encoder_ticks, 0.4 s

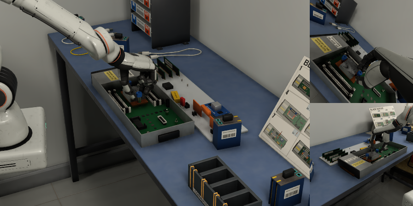R joints 3 -9 138 57 28 -93, 520 84 946, 11 6 -99, 87 49 13, 26, tips 21 43 176, 33 90 178, 9 90 178, -14 57 94, -30 56 84. Torso joints 472. Base. Camera 286 -1494 1805, 16 86 -49, 98 -19 -2
2080,1948,3620,2698,2369,985,26,21,43,176,33,90,178,9,90,178,-14,57,94,-30,56,84,472,0,0,2048

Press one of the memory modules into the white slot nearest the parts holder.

2081,1938,3614,2664,2379,1016,25,21,43,177,33,90,178,9,90,178,-14,57,94,-30,55,85,472,0,0,2048
